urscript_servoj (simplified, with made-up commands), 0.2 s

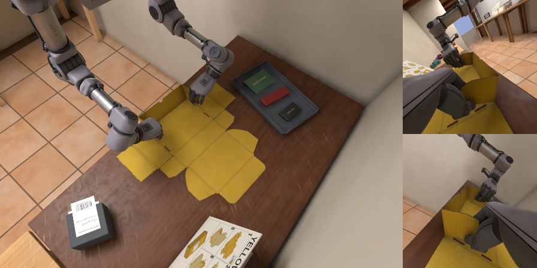R joints -15 -1 105 46 -93 -87, 258 -123 844, -8 18 -98, 2 98 18, 0, tips 15 42 123, 21 54 125, 5 55 125, -11 48 122, -29 49 109. L joints -16 -1 105 46 -92 -86, 256 123 844, -8 -18 -98, -5 98 -17, 0, tips 15 -42 123, 21 -53 126, 5 -54 126, -11 -47 122, -28 -49 110. Torso joints 693. Base. Camera 730 -385 1769, -31 38 -87, 72 69 5
right: servoj([-0.2657, -0.0168, 1.8264, 0.8087, -1.6177, -1.5168])
right: rq_move(255)
right: set_thumb([0.015, 0.042, 0.123])
right: set_index([0.021, 0.054, 0.125])
right: set_middle([0.005, 0.055, 0.125])
right: set_ring([-0.011, 0.048, 0.122])
right: set_little([-0.029, 0.049, 0.109])
left: servoj([-0.2780, -0.0174, 1.8345, 0.8071, -1.6027, -1.4959])
left: rq_move(255)
left: set_thumb([0.015, -0.042, 0.123])
left: set_index([0.021, -0.053, 0.126])
left: set_middle([0.005, -0.054, 0.126])
left: set_ring([-0.011, -0.047, 0.122])
left: set_little([-0.028, -0.049, 0.110])
set_torso([0.693])
set_base([0.000, 0.000, 0.0000])

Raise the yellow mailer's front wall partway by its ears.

right: servoj([-0.2767, -0.0160, 1.8380, 0.8116, -1.6091, -1.5243])
right: set_thumb([0.019, 0.066, 0.112])
right: set_index([0.019, 0.035, 0.117])
right: set_middle([0.005, 0.044, 0.120])
right: set_ring([-0.011, 0.047, 0.121])
left: servoj([-0.2936, -0.0192, 1.8501, 0.8022, -1.5899, -1.5031])
left: set_thumb([0.019, -0.066, 0.111])
left: set_index([0.019, -0.033, 0.117])
left: set_middle([0.005, -0.043, 0.120])
left: set_ring([-0.011, -0.046, 0.121])
